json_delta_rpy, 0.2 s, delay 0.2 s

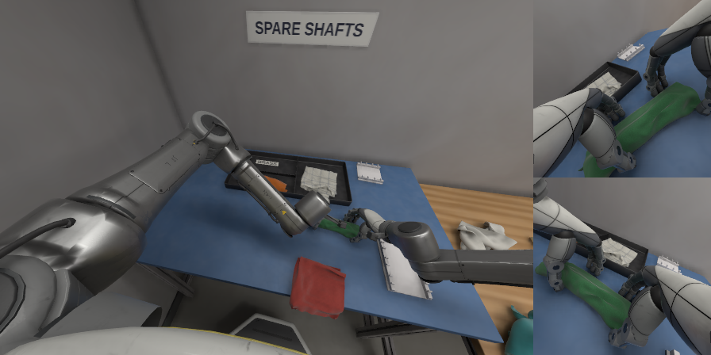R 515 -223 20, 3 29 -96, 99 8 6, 64, tips 12 10 134, 25 90 135, 6 90 135, -12 90 131. L 539 -109 18, -1 -7 -100, -97 23 -1, 72, tips 11 -7 134, 25 -95 136, 6 -95 135, -12 -96 132. Base. Head 12 46. Camera 135 14 634, 68 15 -72, 21 -98 0

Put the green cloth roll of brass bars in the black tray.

{"right": {"grip": 0.48, "thumb": {"thumb_x": 0.5, "thumb_y": 1.9, "thumb_z": 0.0}, "index": {"index_x": 0.0, "index_y": -2.9, "index_z": 0.0}, "middle": {"middle_x": 1.0, "middle_y": -3.1, "middle_z": 0.0}, "ring": {"ring_x": 0.0, "ring_y": -3.2, "ring_z": 0.0}}}
